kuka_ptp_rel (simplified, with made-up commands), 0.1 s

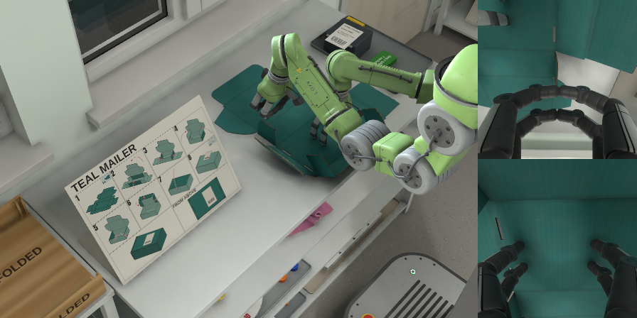R joints -23 -6 63 35 36 -110 -31, 495 -23 17, 1 0 -100, 1 100 0, 93, tips 19 -54 146, 18 55 146, -18 54 146, -18 -54 146. L joints -7 11 41 63 44 -127 -38, 610 139 136, 22 0 -97, 0 100 0, 0, tips 18 8 131, 18 -5 131, -18 -6 131, -18 6 131. Torso joints 711. Base. Camera -204 1071 1370, 46 -46 -76, -71 -70 0

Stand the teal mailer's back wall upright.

R: GRIP(77.9)
L: PTP_REL {A1 -0.04, A2 1.60, A3 -3.24, A4 -0.14, A5 -3.99, A6 6.62, A7 -3.51}
